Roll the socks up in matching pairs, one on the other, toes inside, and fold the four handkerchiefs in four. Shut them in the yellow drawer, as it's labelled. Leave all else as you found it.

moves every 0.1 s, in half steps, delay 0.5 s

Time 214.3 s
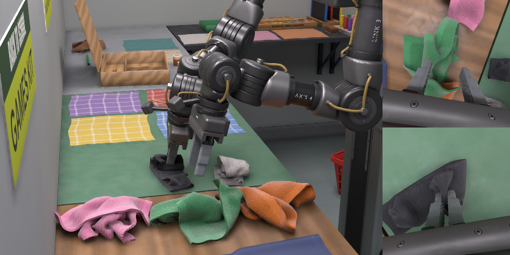C520 R488648600478594526495472596008e531578653 L504626538476597494477500597049e590595552

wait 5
R500502502
R499502504
R501504504
R501504504500500500504
hold
R500500500500500500508
hold
R500500498500500500508
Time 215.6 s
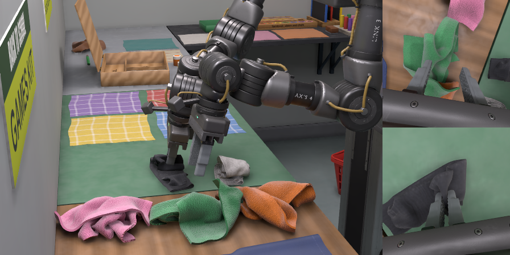C520 R487648600478594526495472596008e531578653 L504626538476597494477500597049e590595552

hold
R500500498
hold
R500498500
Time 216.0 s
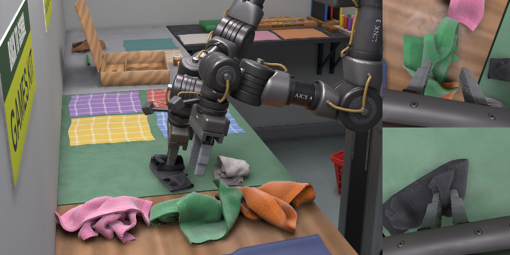C520 R488648601478594526495472596016e531579654 L504626538476597494477500597049e590595552

R500494500498500500500
R502488500496500499503
R502480498494500499500
R500474498492500497505
R500472498490502497500
